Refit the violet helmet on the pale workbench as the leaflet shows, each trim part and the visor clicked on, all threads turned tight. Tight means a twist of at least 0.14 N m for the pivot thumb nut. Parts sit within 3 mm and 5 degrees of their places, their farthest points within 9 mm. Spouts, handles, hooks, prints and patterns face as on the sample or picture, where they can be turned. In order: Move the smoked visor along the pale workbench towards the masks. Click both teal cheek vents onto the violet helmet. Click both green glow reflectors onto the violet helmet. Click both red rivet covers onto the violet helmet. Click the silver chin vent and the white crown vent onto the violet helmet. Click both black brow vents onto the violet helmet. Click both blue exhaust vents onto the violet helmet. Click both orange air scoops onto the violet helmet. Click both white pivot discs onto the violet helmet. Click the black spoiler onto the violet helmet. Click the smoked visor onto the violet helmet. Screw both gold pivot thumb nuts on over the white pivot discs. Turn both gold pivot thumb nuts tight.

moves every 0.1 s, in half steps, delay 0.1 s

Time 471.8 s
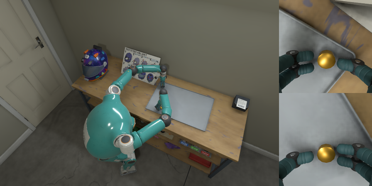C551 R535849480500600500411500454036t500472630i512525630m488526631e530779406 L541850554500600500500500600036t500527629i512474631m488474631e467785545

L500506500
hold
hold
Rt500506500i500495500m500495500 Lt500495501i500505500m500505500
L500506500
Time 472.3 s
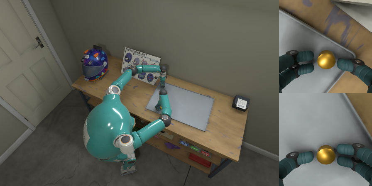C551 R535850480500600500411500454036t500472630i512525630m488526631e530780406 L541850554500600500500500600035t500527629i512474631m488474631e467785545

Rm500495500 Li500505500m500505500
Rt500503500i500495500m500495500 Lt500497500i500505500m500505500
Ri500495500m500495500 Li500505500m500505500
Rt500497500m500495500 Lt500497500i500505500m500505500
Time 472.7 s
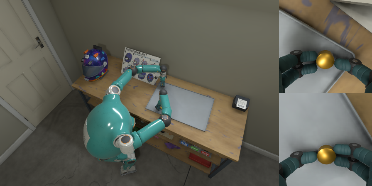C551 R535850480500600500411500454025t500478630i512520630m488520631e530780406 L541850554500600501500499600025t500523630i512480631m488480631e467785545

Rt500502498i500498499m500497498 Lt500502500i500499500m500505500
Rt500512493i500492496m500491495 Lt500500499i500501500m500501500
Rt500521487i500486492m500486491 Lt500491495i500507496m500506496
Rt500521487i500485491m500484491 Lt500482491i500515493m500512493
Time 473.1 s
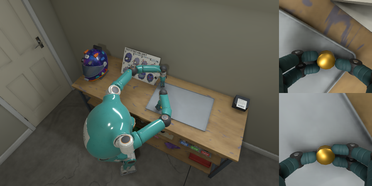C551 R535850480500600500411500454022t500478629i512517630m488518630e530780406 L541851554500600500500500600024t500524629i512481631m488484631e467785545

Rt500521488i500482491m500481490 Lt500477487i500518490m500517490
L499504498
Lt500478487i500519490m500518490
Rt500521487i500482490m500480489 Lt500478487
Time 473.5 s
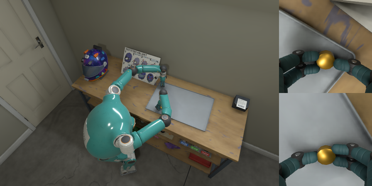C551 R535850480501600500411500454021t500480629i512518630m488518631e530780406 L541851554500600500500500600021t500521629i512482630m488484630e467785545

Lm500519489
hold
hold
R504484492504496501500 L498484486492500501500
R509466482509490501500 L495462470484500501500
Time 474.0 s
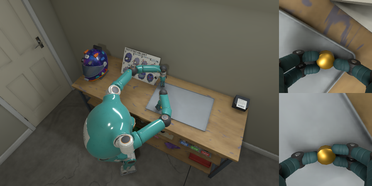C551 R535850480500600500411500454021t500480629i512518630m488518631e530780406 L541850554500600500500500600021t500521629i512482631m488484631e467785545

R520450464520480502500 L490434455481498500500
R527444445529470506500 L481418441479496500500
R535442430535462506500 L476408432479494500500e473460515
R539446425541458504500 L475406426482494502500
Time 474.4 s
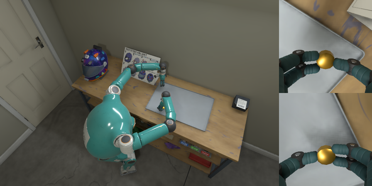C551 R539840473498599514419506442021t500480629i512518630m488518631e538776390 L539838544500599487498513599020t500521629i512482631m488484631e464780547

R540450422544458501500 L472406425484494501500
R542452420545458496500 L471404423485494500500
R542454420546458494500 L471406423486494502500
R542458420548460491500 L471406423487494504500
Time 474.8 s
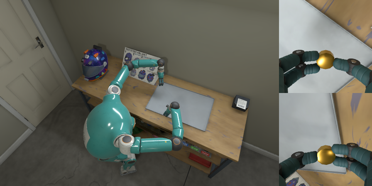C551 R548829456489590542441528424021t500480629i512518630m488518631e543778358 L533817527501597475493525597020t500521629i512482631m488484631e458772549

R542460420550462486500 L471406423487494504500
R542460420551464484500 L471406423488494502500
R542462420552466479500 L470408424489494504500
R544462419553470477500 L470408424489494504500
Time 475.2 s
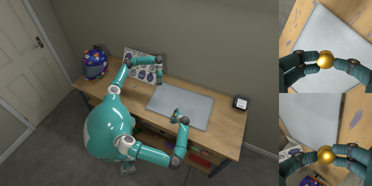C551 R555820441482574565464557426021t500480629i512518630m488518631e537786332 L527799512501594467489533594020t500521629i512482631m488484631e458766549

R544464419553472475500 L471410421490494503500
R542466422554476472500 L469410422490494503500
R540468422554480472500 L470410424490494503500e515456483
R540468422554482470500 L470410424490494503500e512444479
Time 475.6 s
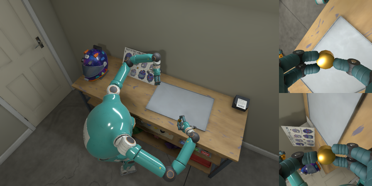C551 R565810422476544587494588454021t500480629i512518630m488518631e528796318 L520776493501592460483540590020t500521629i512482631m488484631e461759546

R538470429552486471500 L471416427490494503500e508442479
R533474437547490475500t500520488i500481489m500480488 L474426437490494503500e506448479
R525482452535494478500 L481444452492496502500e503458482
R517488467524498484500 L487462466496498501500e500466485
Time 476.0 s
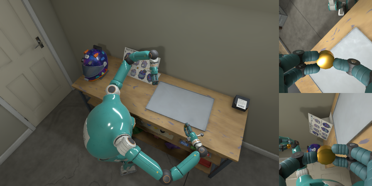C551 R574803406472514595517598490021t500480629i512517630m488518631e524805317 L513757477501589454478545587020t500521629i512482631m488484631e463747542

R510492484512500492500 L493480483498498501500e498480492
R503498495504500499500 L498492494e497494499
L501500502498500501500
R501502502
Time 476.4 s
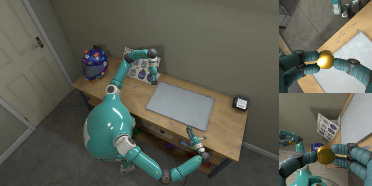C551 R576801401472505596524597502021t500480629i512517630m488518631e523808318 L511752472501588453476546586020t500521629i512482631m488484631e463742540

hold
B498502502
B496507506
B493512510
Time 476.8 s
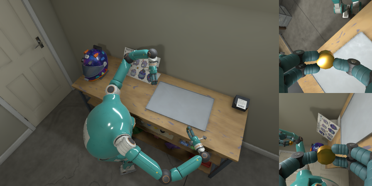C551 R576801402472505596524597502021t500480629i512517630m488518631e523808318 L512752472501588452476547585020t500521629i512482631m488484631e462742540

B490516513
B487520517
B484523520
B482527523
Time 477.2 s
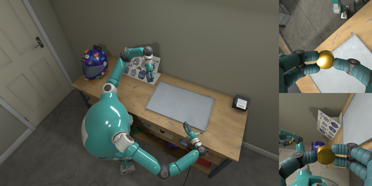C551 R570801413468505595524597502021t500480629i512517630m488518631e521808327 L503752481502588452473546584020t500521629i512482631m488484631e451742547

B480530526
B478532528
B477534530
B477535531
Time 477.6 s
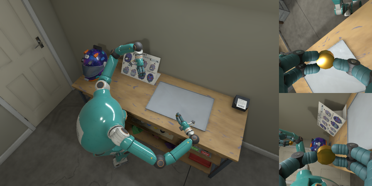C551 R557801434461505592523597504021t500480629i512517630m488518631e515808344 L485752497506588453466547582020t500521629i512482631m488484631e429742558

B476536531
L500500500i500520488m500519488 B475536531
B476536531
B477535531
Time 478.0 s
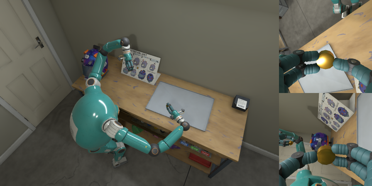C551 R540801458452505588523597506021t500480629i512517630m488518631e506808365 L462752514511588453459547578020t500521629i512482631m488484631e400742569

B478533529
Rt500520489i500481488m500480487 B479531527
B481529524
B483526522
